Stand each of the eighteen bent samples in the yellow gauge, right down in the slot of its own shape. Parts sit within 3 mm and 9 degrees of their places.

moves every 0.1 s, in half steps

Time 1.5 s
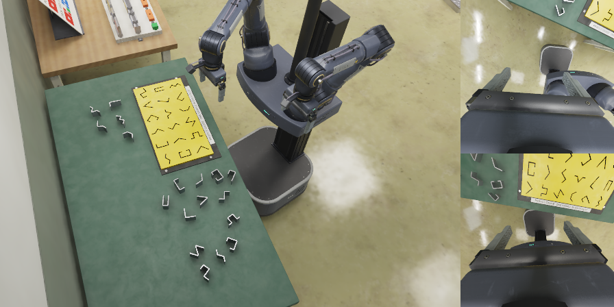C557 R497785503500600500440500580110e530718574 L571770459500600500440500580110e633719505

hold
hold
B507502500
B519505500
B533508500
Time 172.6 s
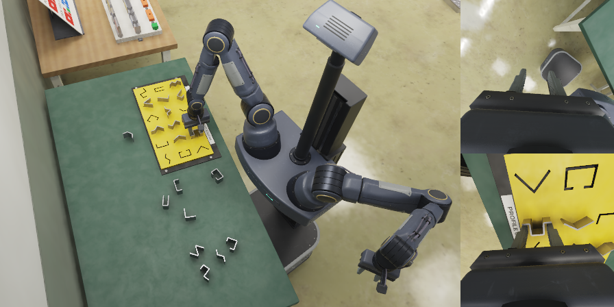C557 R481858505500600500407500463039e502724509 L629817339500600500409500541045e682786388

R505462488500498500500
R510452477500496500474
R519456452500492500500
R527468431500490500500
R535484416500488500500
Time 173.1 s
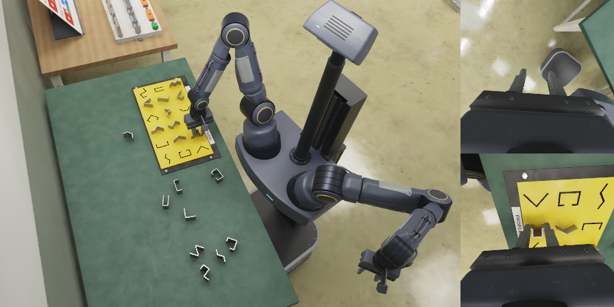C557 R485847495499600500409500458021e516719511 L629817340500600500409500541045e682786388

R543496410499486499500
R549500407499486499500
R552500407499484499500
R553500414499486499500
R552502421499488499500
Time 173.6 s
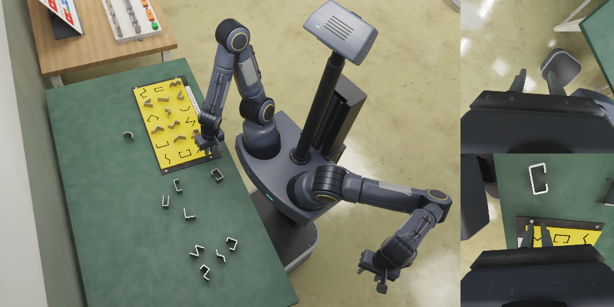C557 R498846469499600501416500446013e512718502 L629817339500600500409500541045e682786388

R546502434499490499500e497498444
R538502446499490499500
R530508460499492499500
R520516475499496499500
R513522482
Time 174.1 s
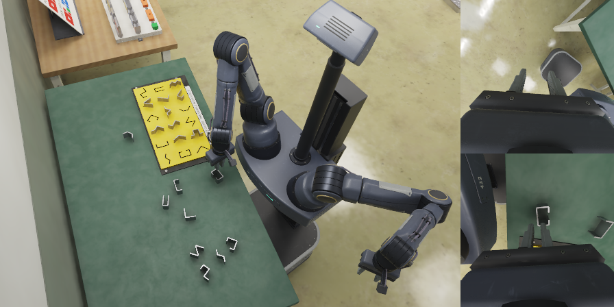C557 R507848456500600501421500439013e511719487 L629817339500600500409500541045e682786388

R508524491
R503518497
R500512500
hold
hold
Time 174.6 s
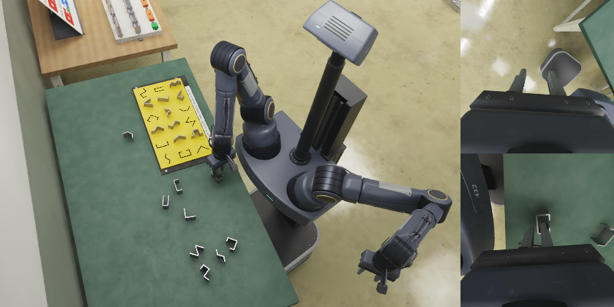C557 R509853454500600500421500439013e510720480 L629817339500600501409500541045e682786388

hold
R500500503500498500500
hold
R500508503
R500518503
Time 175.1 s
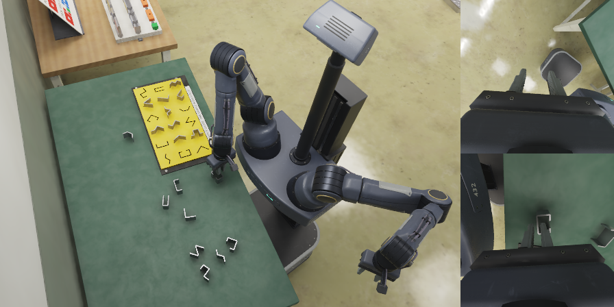C557 R509854454500600500421500438013e509721479 L629817339500600501409500541045e682786388

R499526501
R499530501
R499524501
R499514501
R499508501
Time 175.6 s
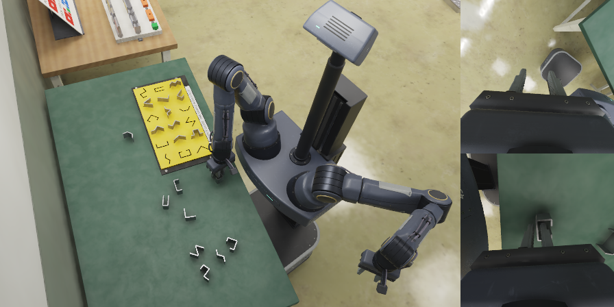C557 R508860454500600501421500438013e508724468 L629817339500600501409500541045e682786388

hold
hold
R500498503500500500487
hold
hold
hold
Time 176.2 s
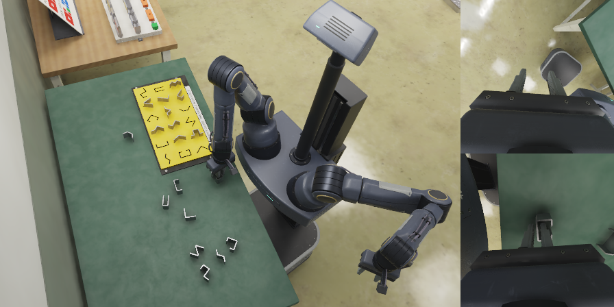C557 R508860454500600501421500438007e508724467 L629817339500600501409500541045e682786388

hold
hold
hold
R500488503
R499474501
R497456503499502501500
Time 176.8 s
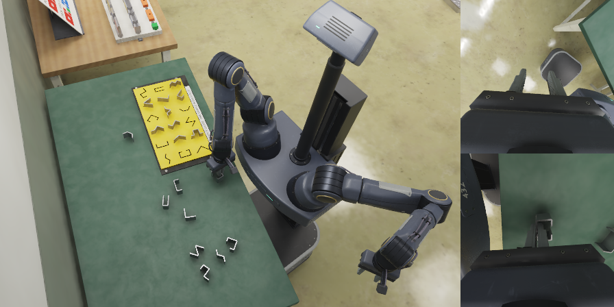C557 R508857454500600501421500439002e508723472 L629817339500600501409500541045e682786388

R496444504499506501500
R490444508500514500500
R485454511500522497500
R480472514499528499500
R475488515500534500500
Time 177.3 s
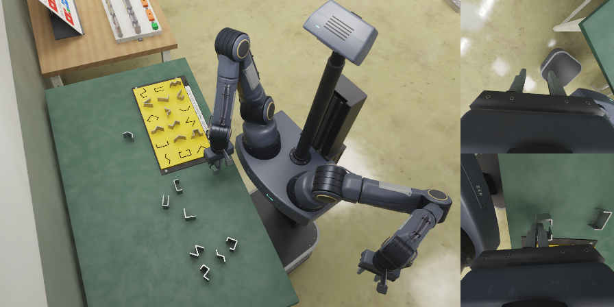C557 R506845456500600500414500449002e513718493 L629817339500600501409500541045e682786388

R474498514501538501500
R473500516500538500500
R473498516500538500500
R474498517500538500500
R474500517500536500500
